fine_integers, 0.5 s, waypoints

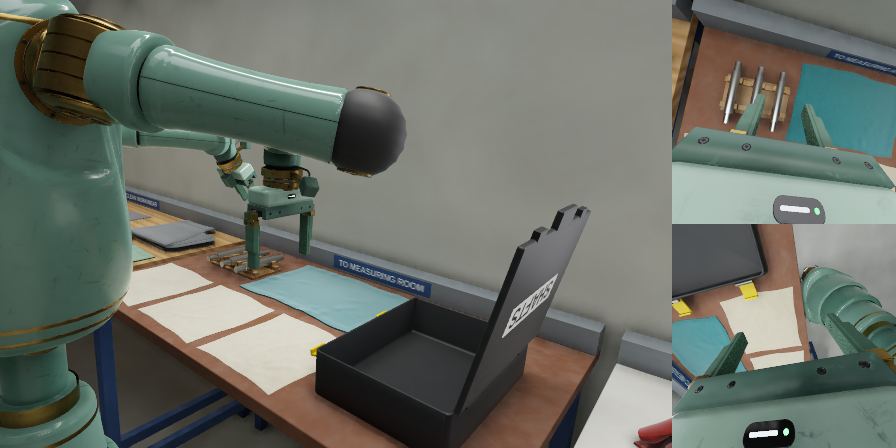R 325 -242 262, 0 0 -100, -100 0 0, 110. L 665 251 247, 57 1 -82, 0 -100 -1, 52. Base. Camera -203 -805 509, 75 62 -24, 65 -76 4
32459,-24199,26211,22250,-22178,-69,11000,66508,25101,24698,-29916,51,-9297,5171,0,0,0

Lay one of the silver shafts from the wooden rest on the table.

32474,-24182,13428,22186,-22171,-217,11000,66526,24988,11793,-29915,52,-9298,5171,0,5,0
